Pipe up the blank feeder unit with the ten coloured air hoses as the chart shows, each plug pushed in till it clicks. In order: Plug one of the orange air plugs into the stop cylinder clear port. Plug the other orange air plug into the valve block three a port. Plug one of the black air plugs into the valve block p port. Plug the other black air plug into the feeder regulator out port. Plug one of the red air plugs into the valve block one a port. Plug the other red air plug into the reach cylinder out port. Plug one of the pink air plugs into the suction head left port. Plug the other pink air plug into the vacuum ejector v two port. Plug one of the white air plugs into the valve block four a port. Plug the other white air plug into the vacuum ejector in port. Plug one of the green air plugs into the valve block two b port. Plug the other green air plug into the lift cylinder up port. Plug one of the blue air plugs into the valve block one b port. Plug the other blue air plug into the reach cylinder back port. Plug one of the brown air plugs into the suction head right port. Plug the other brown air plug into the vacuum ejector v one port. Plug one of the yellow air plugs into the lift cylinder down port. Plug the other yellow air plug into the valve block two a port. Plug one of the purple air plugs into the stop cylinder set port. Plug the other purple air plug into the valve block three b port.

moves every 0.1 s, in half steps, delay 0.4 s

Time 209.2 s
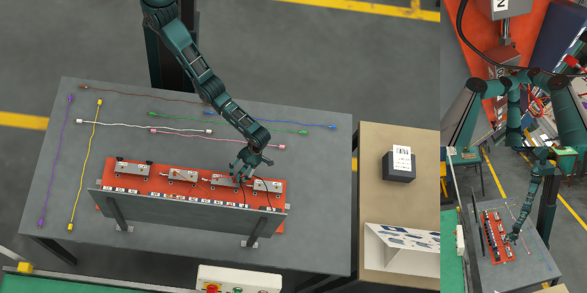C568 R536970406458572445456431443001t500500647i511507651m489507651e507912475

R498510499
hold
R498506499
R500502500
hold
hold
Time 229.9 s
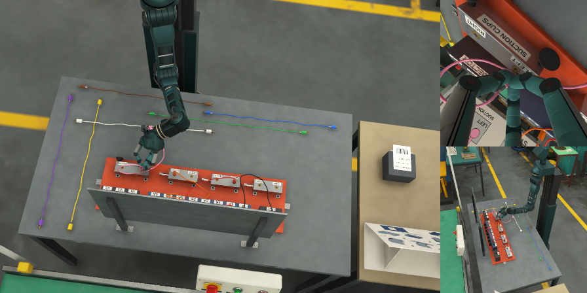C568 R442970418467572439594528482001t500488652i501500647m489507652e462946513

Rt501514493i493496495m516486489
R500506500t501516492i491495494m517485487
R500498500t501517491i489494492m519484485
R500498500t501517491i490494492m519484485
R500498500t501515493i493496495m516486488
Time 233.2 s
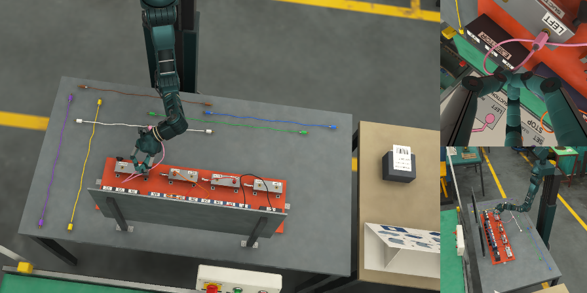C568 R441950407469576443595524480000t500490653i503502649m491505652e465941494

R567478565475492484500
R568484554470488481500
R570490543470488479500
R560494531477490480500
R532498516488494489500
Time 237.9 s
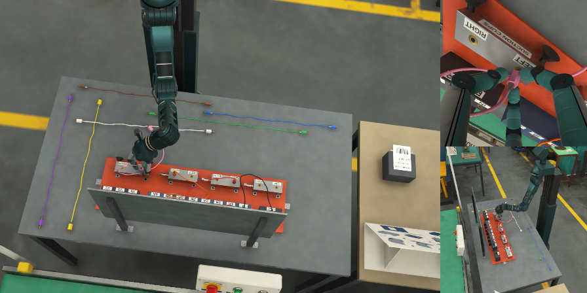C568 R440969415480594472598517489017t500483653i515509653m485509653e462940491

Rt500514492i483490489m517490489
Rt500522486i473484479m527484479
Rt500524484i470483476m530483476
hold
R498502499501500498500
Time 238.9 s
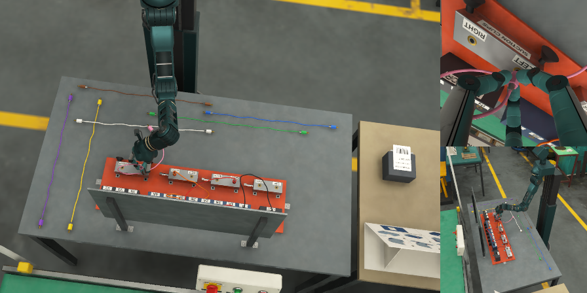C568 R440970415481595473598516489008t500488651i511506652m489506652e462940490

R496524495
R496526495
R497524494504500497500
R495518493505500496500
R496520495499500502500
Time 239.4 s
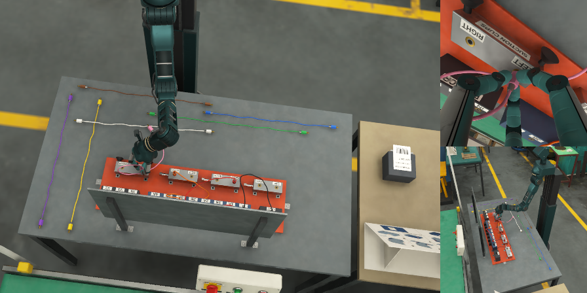C568 R440971415481595473598516489008t500488651i511506651m489506651e462940490

R499520497492500507500
R497518496496500503500
R497516494504500497500
R497510494
R497504496503500499500
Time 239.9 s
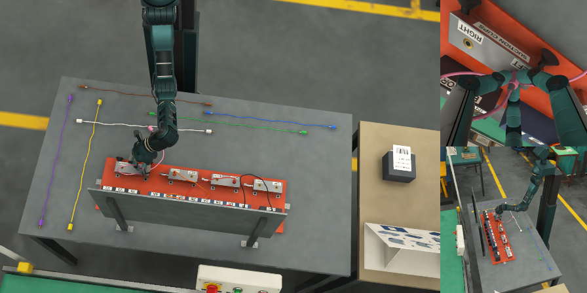C568 R440972415480594472598517489008t500488651i511506651m489506651e462940492

R497498496
R499494497
R499492497
hold
hold
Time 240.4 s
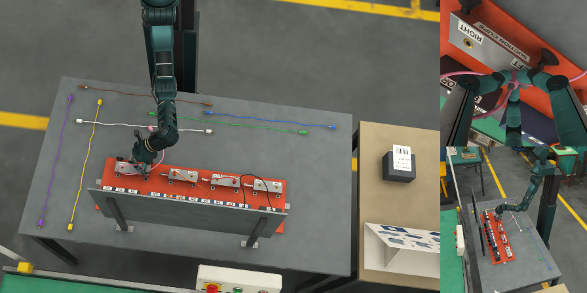C568 R439972415482595474598516490008t500488652i511506651m489506651e462940491

R499500497
R499508497t500518490i477487484m522487485
R498508499t500506497i492495496m508495496
Rt500499500i501500500m499500500
R499508497t500499500
Rt500498500i501501500m499501500
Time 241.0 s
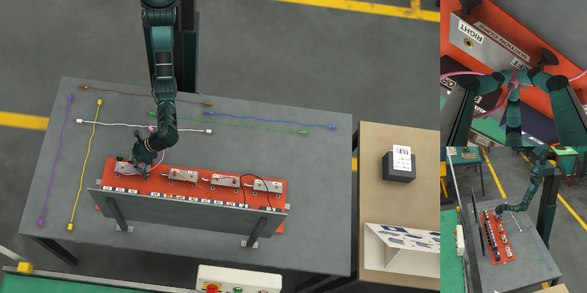C568 R440972415482595474598516489008t500488652i511506651m489506651e462940491

Rt500498500i502501501m499501500
Rt500495500i505503501m496502500
Rt500495500i507504501m495503500
Rt500496500i508505502m496502500
Ri509505503
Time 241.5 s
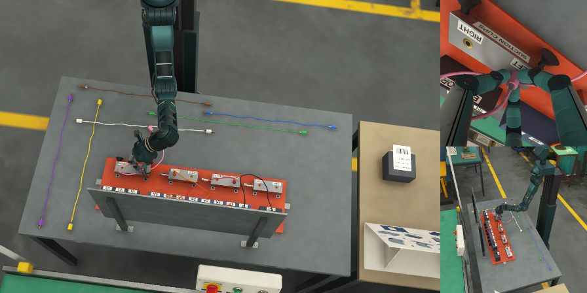C568 R440972415482595473598516489013t500485652i512507651m487508652e462940491

Ri509505504
Ri509505504
Ri510506504
Ri510506505m500500501
Ri511506505
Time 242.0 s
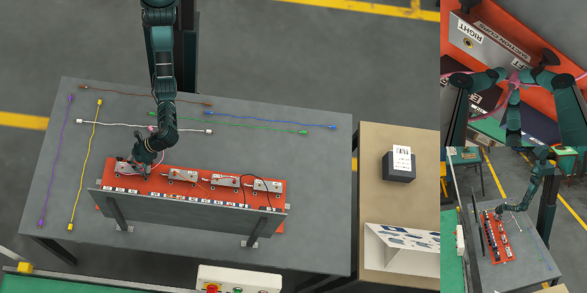C568 R439972414482594473598516489022t500480652i515509650m482510652e462940491

R501504503t500497501i514508505m497501501
R505488507i515508505
R508468514t500497500i515509504
R511442517
R513420521i497498499
R515408522496496503500i492495498m500500499
R513406521493490505500i491495497
R512416516500480509500i494497498
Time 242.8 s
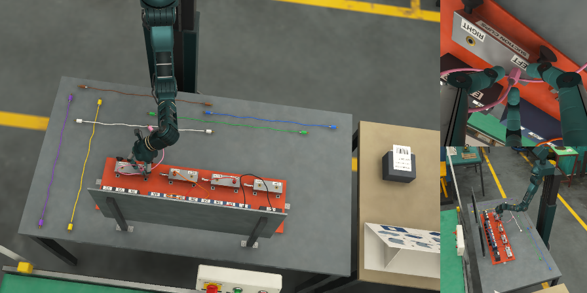C568 R440967416482595473598516489037t500477653i529517655m480512653e463940490

R508430511508474514500
R505442507512472516500
R504448505508472514500
R504452505503478511500
R504458505501484507500
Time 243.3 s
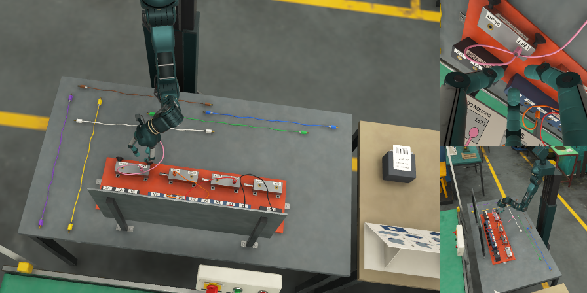C568 R444943421480593470598521500031t500476652i521512652m480512652e465938486

R503474504
hold
hold
hold
R500496500
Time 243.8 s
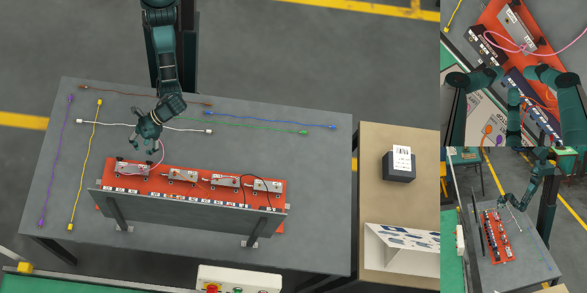C568 R445931423477592470593530520031t500476652i521512652m480512652e467935482

R500486500e500486500
R500470500e499468502
R500456500e500456500
R500448500e501452494
R500448500e501454494
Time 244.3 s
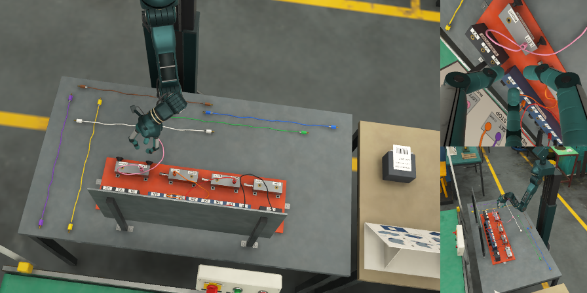C568 R445929423477592470593530520031t500476652i521512652m480512652e467934482

R500454500e502456497
R500460500e500460500
R500462500e499462502
R500460500e499460502
R500458500e500458500
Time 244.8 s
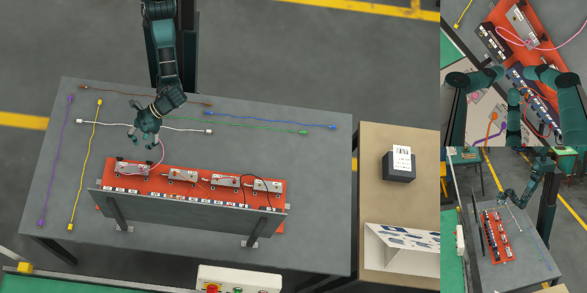C568 R445917423477592470593530520031t500476652i521512652m480512652e468922481

R500464500e500460504
R500476500e499468511
hold
hold
hold
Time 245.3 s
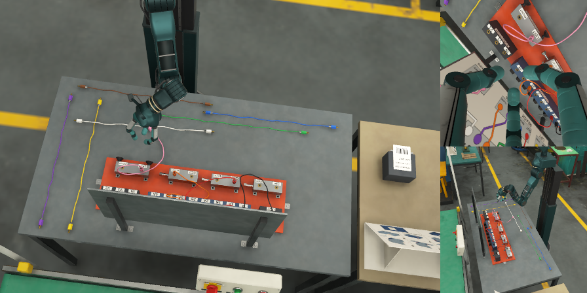C568 R445906423477592470593530520031t500476652i521512652m480512652e468911481

hold
R500498500
R501504503502498501500
R504520509509496500500
R509540517515492502500
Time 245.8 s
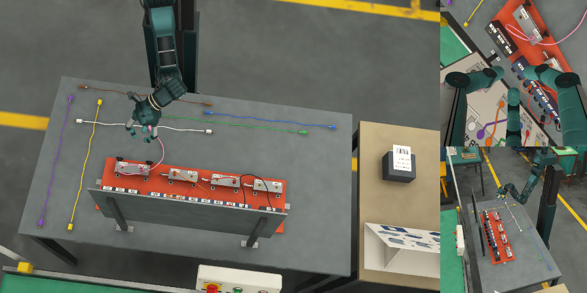C568 R445904423477592470593530520031t500476652i521512652m480512652e467909482

R512554523522488501500
R513562526529484502500
R515564527533482502500
R513562526534482501500
R514560524534482501500
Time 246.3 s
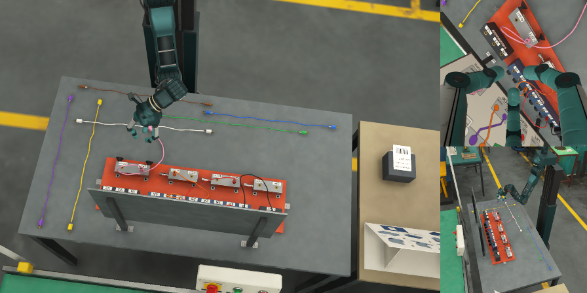C568 R446909424477594474592529525031t500476652i521512652m480512652e467910485

R513558521533482502500
R513556521533482502500
R513552521534482501500
R513552521534482501500
R512554520533482502500
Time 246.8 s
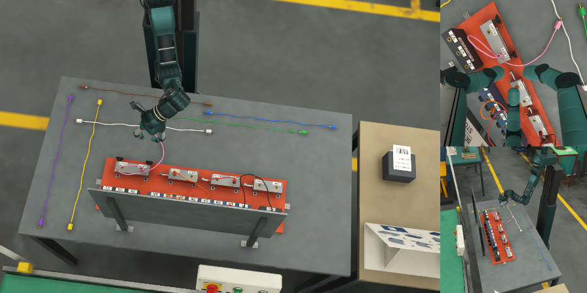C568 R450927433477597502585519548031t500476652i521512652m480512652e467914492

R512554520533482502500
R513554521533484502500
R513554521534484501500
R513556521534482501500
R513558521533482502500
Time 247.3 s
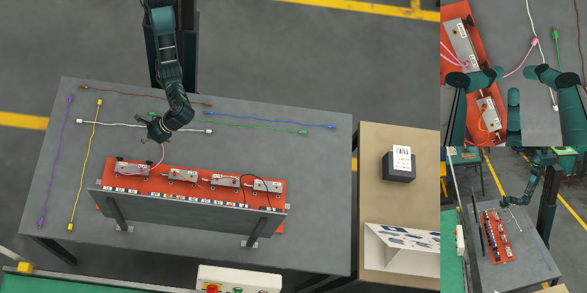C568 R453941439473592528576502565031t500476652i521512652m480512652e467914493

R514560524533482502500
R512564527532482500500
R509568530532482500500
R506570531530484500500
R501566528522488501500
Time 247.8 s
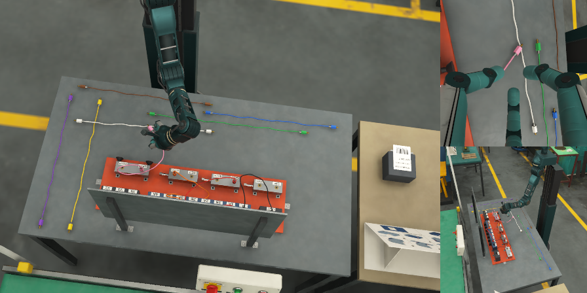C568 R457956446464578551565481574031t500476652i521512652m480512652e470914492

R495552525513492501500
R492536518
R495518509
hold
R500500500500500500500
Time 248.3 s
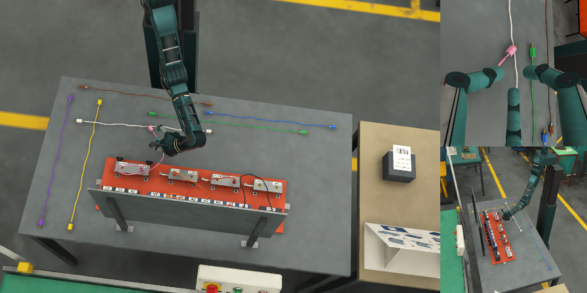C568 R458974454455562565554462575031t500476652i521512652m480512652e472912489

hold
hold
R483500511500498500500
R465500526499496497500
R456506535
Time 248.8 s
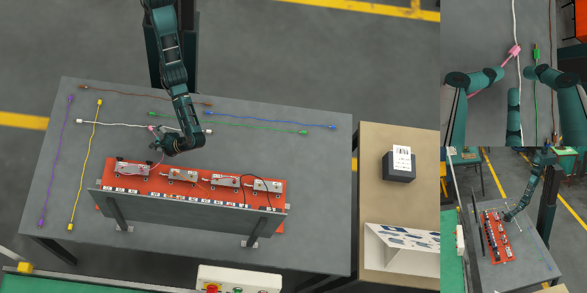C568 R457977456455561565554461575031t500476652i521512652m480512652e472912490

R456510535500498500500
R464516528
R478520520
R490518510
R493514508
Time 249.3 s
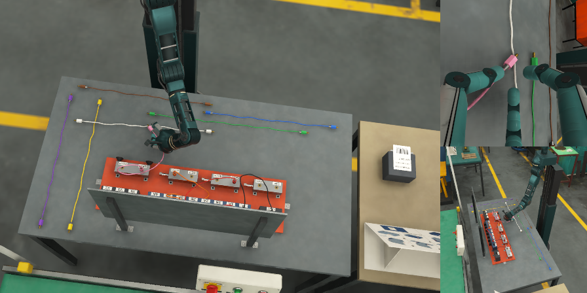C568 R450978461454562564552460576031t500476652i521512652m480512652e467917499

R498508503
hold
hold
Rt500501501i498499500m502499500
Rt500503501i496498500m503498500
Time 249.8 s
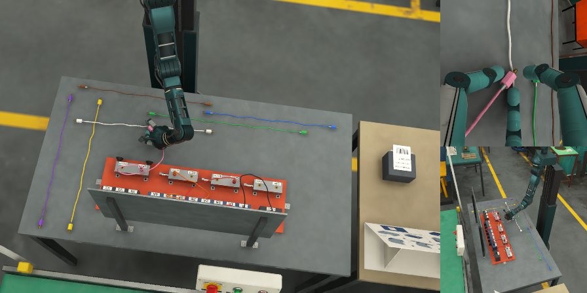C568 R445982465454562564552460576030t500477652i521512652m480512652e465917502

hold
R499502502t500504500i496498500m504498500
Rt500504500i496498500m504498500
Rt500504500i496498500
Rt500499500i496498500m499500500
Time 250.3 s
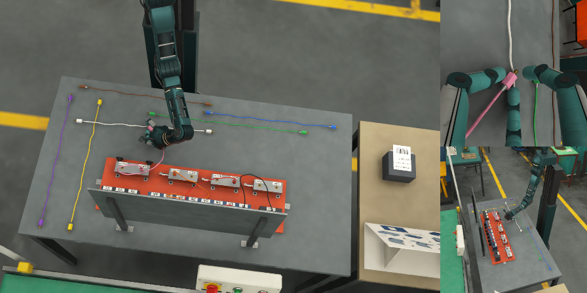C568 R445982465454562563552461576025t500480652i518511652m482510652e465917502

Ri496498500
Ri496498500
Ri498499500
Rt500507497i492495495m510494496
Rt500512495i487492491m516491492
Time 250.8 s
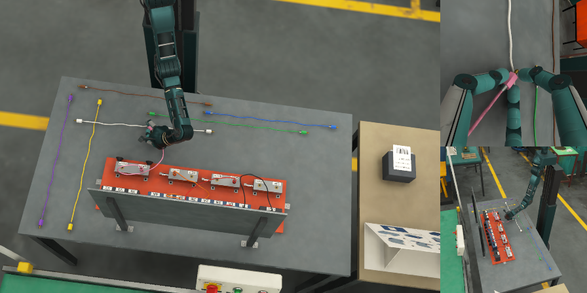C568 R445982465454562564552460576017t500484653i514508652m484509653e465917502

hold
Rt500510496i493496496
Rt500510495i495497497m512493493
Rt500512494i493496495m515491491
Rt500514493i490494493m518490489
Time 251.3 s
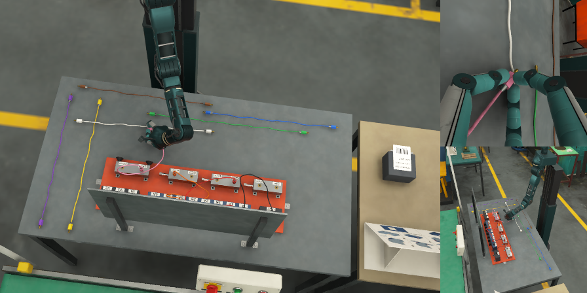C568 R445982465454562564552460576004t500486651i502501647m488507651e465917502

R500502500498500499500t500517490i486492489m522487485
R499496497492500498500t500519489i483490486m524486482
R498488495484500496500t500520488i483490485m526485480
R497478489476502494500t500521488i483490486m527484479
R493470487472506493500t500519490i486492489m524486482
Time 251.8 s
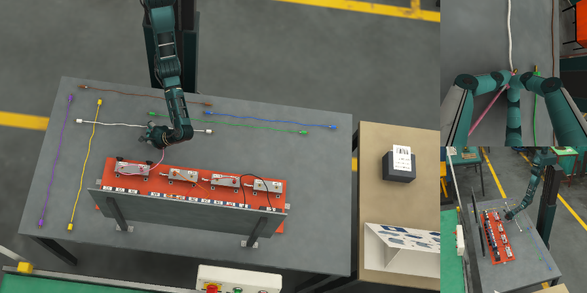C568 R445982465454562564552461576001t500488651i501500646m489507651e465918502

R491466488470512492500t500514493i491495494m519489487
R491470491472518493500i491495493
R493478492475526495500t500514492
R494486494477530496500
R494490494479530497500
